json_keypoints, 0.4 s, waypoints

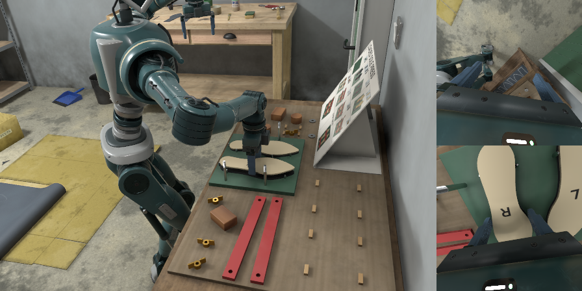R 292 -352 54, 0 0 -100, 60 80 0, 75. L 347 322 286, 0 1 -100, 99 -12 -1, 110. Base. Camera -94 -1243 730, 25 81 -53, 94 -34 -8
{"right": {"points": [292.8, -351.8, 174.1, 264.0, -389.9, 54.1, 321.0, -313.3, 54.0]}, "left": {"points": [347.4, 321.1, 406.4, 411.3, 313.9, 286.0, 282.3, 329.8, 286.8]}, "base": [0.0, 0.0, 0.000]}

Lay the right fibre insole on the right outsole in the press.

{"right": {"points": [292.7, -351.8, 163.8, 264.6, -389.0, 43.8, 320.3, -314.2, 43.8]}, "left": {"points": [347.6, 320.9, 406.3, 411.5, 313.8, 285.9, 282.5, 329.6, 286.7]}, "base": [-0.2, 0.0, 0.000]}
